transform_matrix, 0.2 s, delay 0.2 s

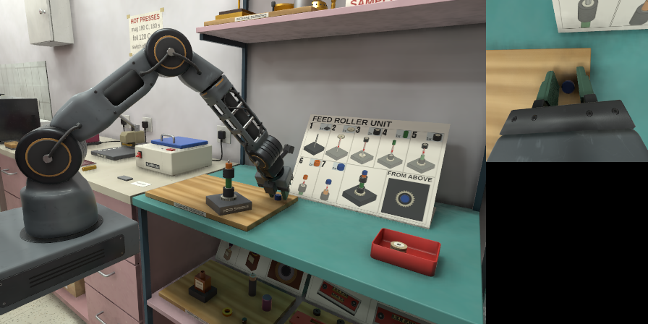R 593 -226 901, 62 11 -77, 19 -98 1, 33. Base. Camera -189 -694 1208, 77 60 -23, 62 -78 2
matrix: 0.760 0.188 0.622 0.593 0.150 -0.982 0.114 -0.226 0.632 0.006 -0.775 0.901; gripper: 0.033
base: 0.000 0.000 0.000

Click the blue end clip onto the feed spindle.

matrix: 0.760 0.189 0.623 0.593 0.151 -0.982 0.114 -0.226 0.633 0.008 -0.774 0.901; gripper: 0.000
